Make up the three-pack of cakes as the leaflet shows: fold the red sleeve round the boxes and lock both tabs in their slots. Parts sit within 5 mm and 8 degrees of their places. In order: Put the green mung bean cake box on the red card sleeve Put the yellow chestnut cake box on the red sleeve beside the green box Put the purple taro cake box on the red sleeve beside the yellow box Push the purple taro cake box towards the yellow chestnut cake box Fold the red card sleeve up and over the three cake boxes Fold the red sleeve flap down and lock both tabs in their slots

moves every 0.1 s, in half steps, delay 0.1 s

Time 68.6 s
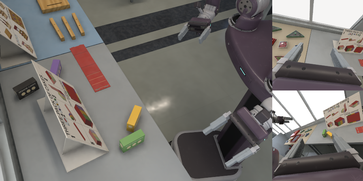C551 R569683471446515417424534556094e601605519 L560658327424554465457498590094e628570378

hold
B501498502
B504492506
R500500502 L500498502 B507484513
B511475520
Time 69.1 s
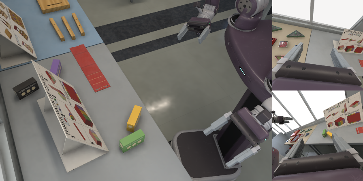C551 R567682472447516416423534555094e598605522 L561659327424554464455498589094e627570381

B515468526
B518461531
L496500504 B521455536
B524449541
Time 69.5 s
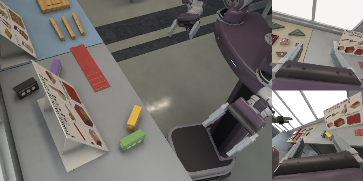C551 R555683480455515412419534547094e581605532 L562658336428554457448498585094e623570394

B527444545
B529440548
B530438550
B531437552
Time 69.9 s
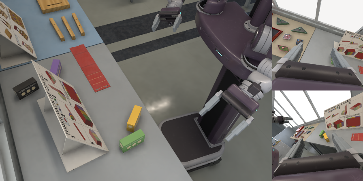C551 R538683488466516407414534537094e562605541 L562658346434554449438498578094e617570409

B532436552
B532437552
B530438551
B529441548
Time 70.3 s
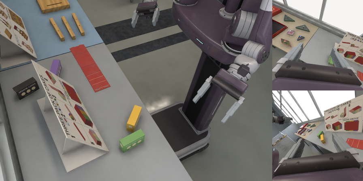C551 R511683496483515403409534522094e523605553 L560658360444554438425498566094e603570434

B527444545
B525448541
B521454537
B519461532
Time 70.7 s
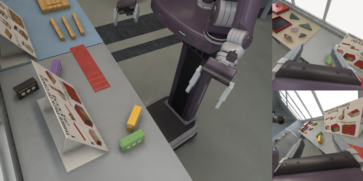C551 R491683500495515401407534510094e496605557 L557658371452554431417498556094e590570449

B515468526
B511475520
B508483514
B504491507
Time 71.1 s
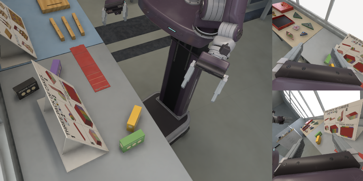C551 R482683500501515401406534504094e483605557 L555658375456554428414498551094e583570455

hold
hold
hold
hold
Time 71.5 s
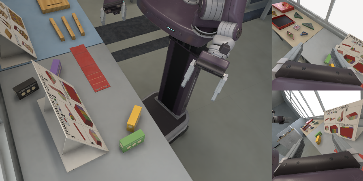C551 R482683500502516401406534504094e482605558 L556658375457554428414498551094e583570456

hold
hold
R500504500 L500504502
R502516500e500516500 L502516500e500516500
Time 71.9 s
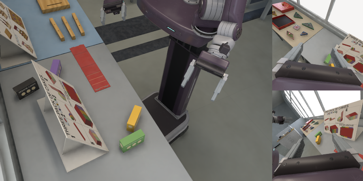C551 R482683500502515401406534504094e482606558 L555659375457554428414498551094e583570456

R502530500e500532500 L502530500e500532500
R500544500e498544502 L500544500e500542496
R500550500e496552502 L500550500e499546492
R500550500e498550502 L500550500e500548496
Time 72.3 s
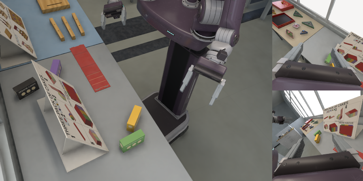C551 R482692500502515401406534504094e481615558 L556668375457554428414498551094e583579454

R500544500e500546500 L500544500e500546502
R502542502e502542500 L502540500e500544504
R502542502e502542500 L502542502e500544502
R500542500e500544500 L502544502e500544500
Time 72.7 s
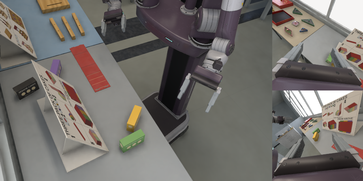C551 R482701500502515401406534504094e481622558 L556676375457554428414498551094e583586455

R500538500e502538498 L500538500e500542504
R500526500e506528498 L500526500e501534510
hold
hold
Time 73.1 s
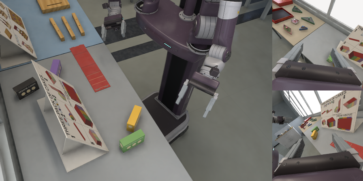C551 R482708500501516401406534504094e482630558 L556683375457554428414498551094e583595456

hold
hold
hold
R473512506506510498500 L501506490507488509500
R443524513512522495500 L504514480515474517497
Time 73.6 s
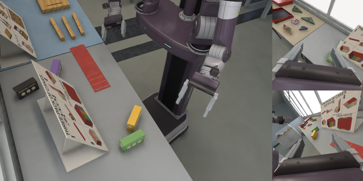C551 R481708500501516401406534505094e482630558 L556683375457554428413497550094e583595455

R416534519519532494500 L502522472524462526500
R400540524523538492500 L501526468529454533500
R391542529525544492500 L500532470531448537500
R391542535525546490500 L496534474529446537496
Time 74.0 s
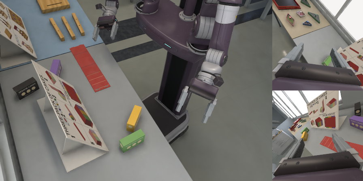C551 R463716504480530407412537531094e480630557 L556688369466560428406471520091e580597448

R392538543523548490500 L492536481529448537500
R392534549519550490500 L489536487531448537500
R395530558517552487500 L485538493531448537500
R396526564515556485500 L478540496531450537496
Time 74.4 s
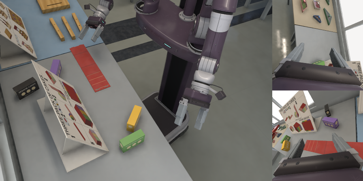C551 R440724513454546424432536563094e478630556 L554697365476569431419447476087e576600442

R400524570511560483500 L468546503531450535500
R406522575509564483500 L457552511535452533497
R413518579506568480500 L440560521538458529500
R421514580500572480500 L429564530540464527497
